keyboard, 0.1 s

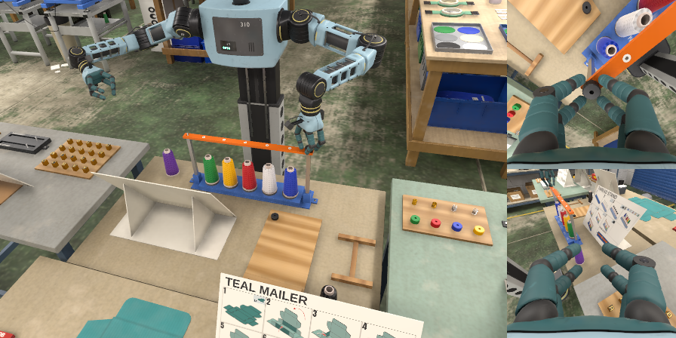R -621 626 1276, 64 40 -65, -71 0 -70, 28, tips 18 -22 131, 19 22 131, -19 22 131, -19 -22 131. L 136 710 954, 0 100 0, -47 0 88, 17, tips 18 17 131, 19 -16 131, -19 -16 131, -19 16 131. Base. Camera 968, -4 64 77, 100 7 0

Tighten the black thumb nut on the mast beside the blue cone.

R> x1 L> q12 x2
